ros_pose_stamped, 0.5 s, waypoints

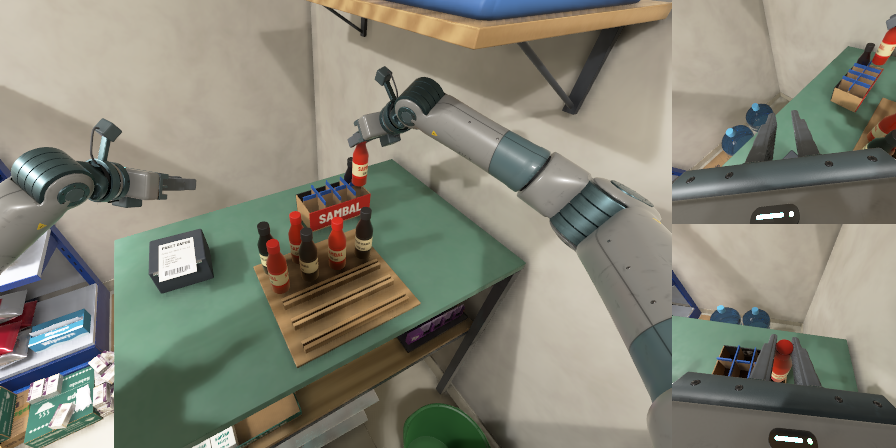R 877 -123 1083, 71 31 -63, 39 -92 0, 25. L 738 288 1066, 77 -29 -57, -34 -94 1, 27. Base. Head -5 42. Camera 140 -6 1461, 74 -6 -67, -8 -100 0
right_pose: {position: {x: 0.8771, y: -0.1232, z: 1.0828}, orientation: {x: -0.884, y: -0.181, z: -0.421, w: 0.089}}
right_gripper: {position: 0.0250}
left_pose: {position: {x: 0.7385, y: 0.2877, z: 1.0663}, orientation: {x: 0.872, y: -0.153, z: 0.457, w: 0.084}}
left_gripper: {position: 0.0269}
base: {forward: 0.0000, left: 0.0000, turn_left: 0.000}
head: {pan: -0.080, tilt: 0.730}

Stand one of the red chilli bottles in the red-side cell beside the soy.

right_pose: {position: {x: 0.8768, y: -0.1238, z: 1.0383}, orientation: {x: -0.884, y: -0.180, z: -0.422, w: 0.090}}
right_gripper: {position: 0.0015}
left_pose: {position: {x: 0.7385, y: 0.2874, z: 1.0663}, orientation: {x: 0.872, y: -0.153, z: 0.457, w: 0.084}}
base: {forward: -0.0001, left: 0.0001, turn_left: 0.000}
